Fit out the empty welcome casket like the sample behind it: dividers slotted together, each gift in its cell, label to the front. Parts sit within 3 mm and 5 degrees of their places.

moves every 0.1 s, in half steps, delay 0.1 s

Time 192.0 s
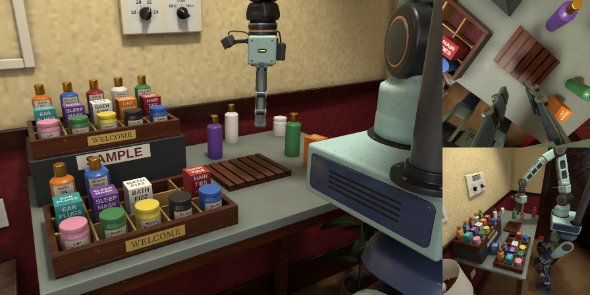C519 R529555465499600500503500600039e576424419

R626500529500462498500e543494476
R624500525500462498500
R627500521500462498500
R629498517500462498500
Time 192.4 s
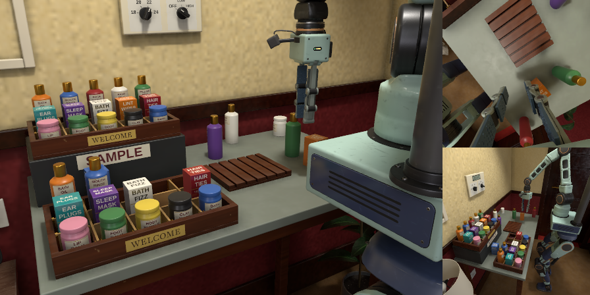C519 R557555471499600500475500597039e584422414

R631498515500464498500
R632500511500464498500
R626500507500464498500
R618500504500466496500
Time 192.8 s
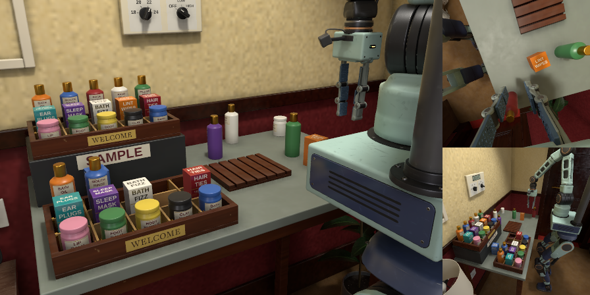C519 R586555473499600500449499586039e592423411

R586504503500476496500
R552506501500484498500
R524504500
hold
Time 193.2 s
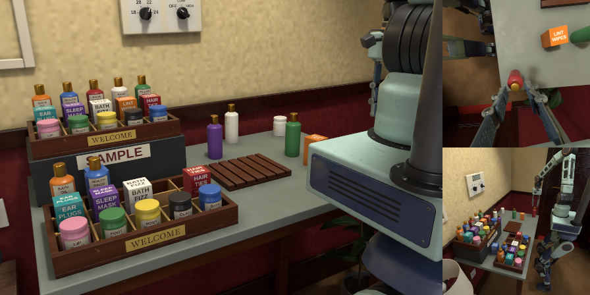C519 R602556474499600500436499577039e597424411

hold
hold
R500508502
R498518500
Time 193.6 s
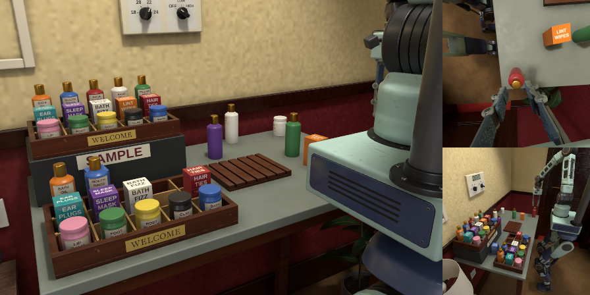C519 R602556474500600500436500577039e597424412

R498530500
R498538500
R498534500500498500500
R498522500
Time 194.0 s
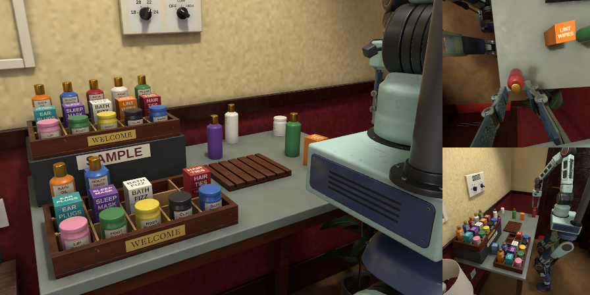C519 R602563474500600500436500576039e601427417

R500510498
hold
hold
R500500500500500500479
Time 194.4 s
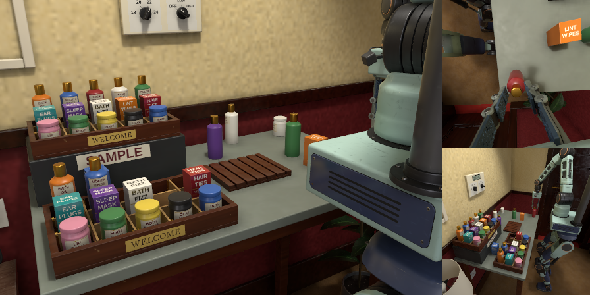C519 R602565474500600500435500576039e602427418

hold
hold
hold
hold
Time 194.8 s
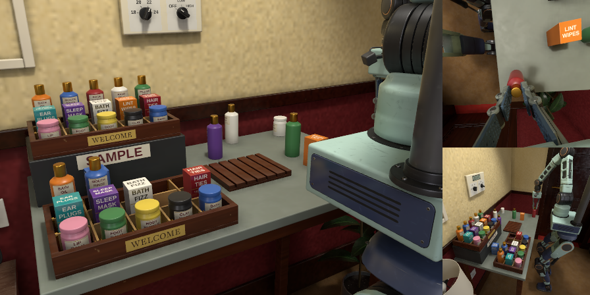C519 R602565473500600500435500576022e602427418

hold
R500500502500500500495
hold
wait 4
R496478502500502500500
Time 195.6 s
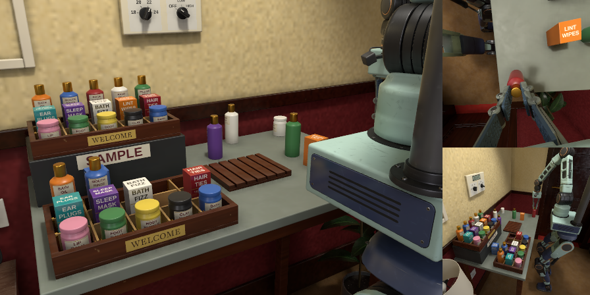C519 R602565474500600500435500576021e602427418

R485452507500504500500
R458418518500512500500
R426396533500520500500
R395406544500526500500
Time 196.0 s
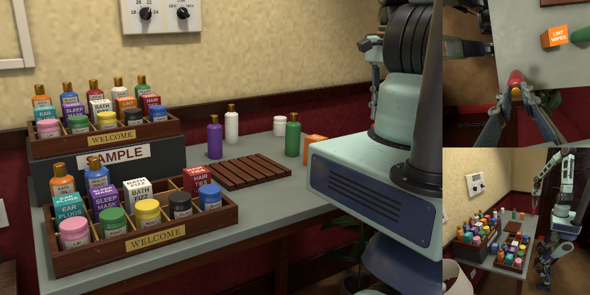C519 R596551477500600500441500580022e591422410

R377434548500532500500e475498510
R368464549500536500500
R371488543500536502500
R374500535502536504500
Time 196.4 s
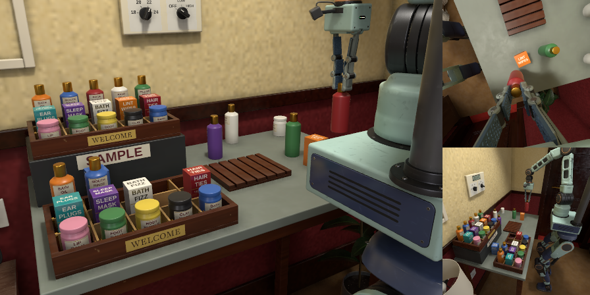C519 R569539487501600500462501592021e587424417

R379502526502536502500
R378500514502536502500
R383500504502536502500
R386500494502536502500
